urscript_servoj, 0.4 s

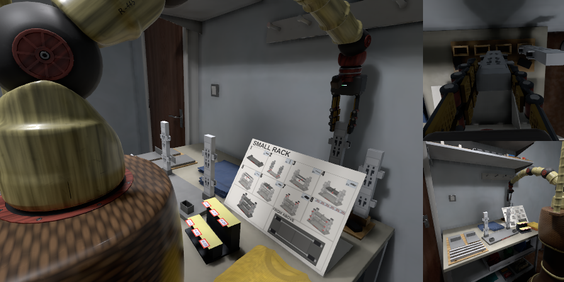R joints 3 49 15 48 1 59 -4, 865 -45 348, 14 1 -99, 1 -100 -1, 41. Torso joints 424. Base. Camera 39 -376 514, 56 77 -29, 81 -58 1
servoj([0.0581, 0.8532, 0.2596, 0.8404, 0.0173, 1.0370, -0.0765])
rq_move(175)
set_torso([0.424])
set_base([0.000, 0.000, 0.0000])

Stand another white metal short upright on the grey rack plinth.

servoj([-0.0658, 0.7330, 0.3140, 0.9616, -0.0087, 0.9885, 0.0497])
rq_move(196)
set_base([0.000, 0.000, -0.0004])
